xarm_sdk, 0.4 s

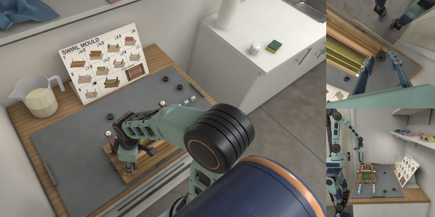R 321 53 167, 0 0 -100, -75 66 0, 48. Base. Camera -1 222 1052, 42 -39 -82, -60 -80 8
arm.set_servo_cartesian([321.0, 52.9, 167.4, -179.9, -0.1, -131.4])
arm.set_gripper_position(293)
base.move(0.0, 0.0, 0.0)

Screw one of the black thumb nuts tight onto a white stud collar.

arm.set_servo_cartesian([320.9, 53.3, 167.1, -179.9, -0.2, -82.7])
base.move(-0.1, -0.1, 0.0)
